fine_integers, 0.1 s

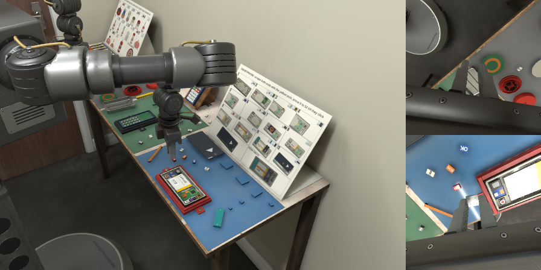R 407 -252 65, 0 1 -100, -41 -91 0, 20. L 400 330 151, 0 0 -100, 91 42 0, 18. Base. Camera -125 -968 797, 55 58 -60, 73 -69 0
40707,-25225,6549,-30672,6554,77,1955,40016,32973,15127,16889,26434,-8,1845,0,0,0

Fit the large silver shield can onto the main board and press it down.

40246,-31100,6536,-30976,5218,-34,1724,39995,32991,15142,16888,26434,1,1845,2,0,2
